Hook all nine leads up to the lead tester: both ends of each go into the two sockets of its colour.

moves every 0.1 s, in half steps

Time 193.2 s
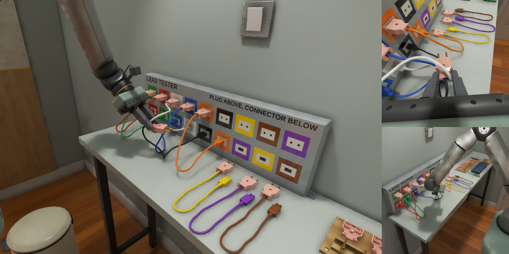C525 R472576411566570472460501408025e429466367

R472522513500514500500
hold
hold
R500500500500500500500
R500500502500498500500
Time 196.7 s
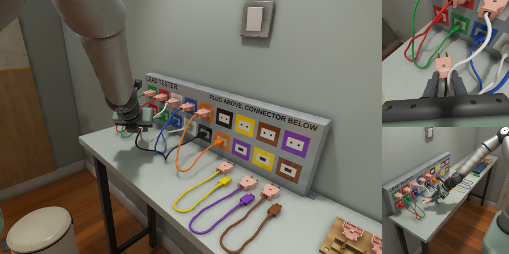C525 R460586426500570572600501499025e461482317

R501532510500466500500
R499536510500470500500
R499538508498480500500
R501536506498488500500
R500522502
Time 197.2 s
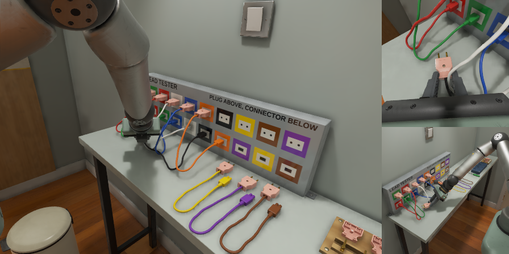C525 R460595428485570570598501520025e467492320

hold
hold
hold
R498510500
R498520498500498500500
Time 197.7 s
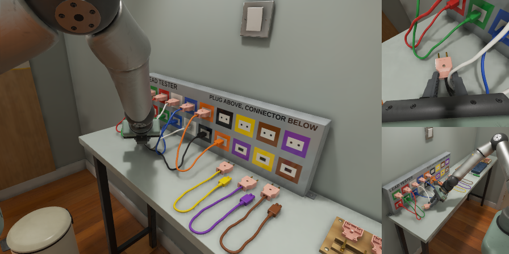C525 R460596428485570570598501520025e468493321

R498524498
R498522498500498500517
hold
R500504500
hold
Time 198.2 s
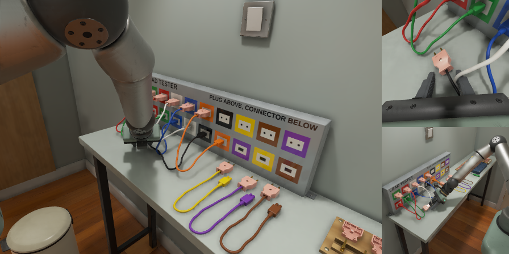C525 R459601427484570570598500521042e470497321

R500498498
R502484486
R505470474496498500500e477454491
R505462476486496496500e450410532
R501458488479494493500e423382578
